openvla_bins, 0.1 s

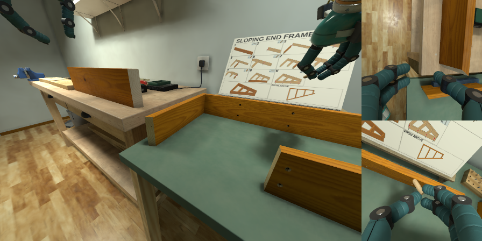R 365 -127 321, 40 52 75, 92 -20 -34, 0, tips 0 -9 145, 12 9 147, -12 5 145. L -279 -195 266, -1 70 72, 56 -59 58, 36, tips 0 27 146, 12 -26 146, -12 -26 147. Base. Head 0 25. Camera 233, 0 -91 -42

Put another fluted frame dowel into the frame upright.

121 132 135 135 136 139 0 128 128 128 128 128 128 128 128 128 128 128 128 128 128 128 74 128 128 128 128 128 128 128 128 128 128 128 128 128 128
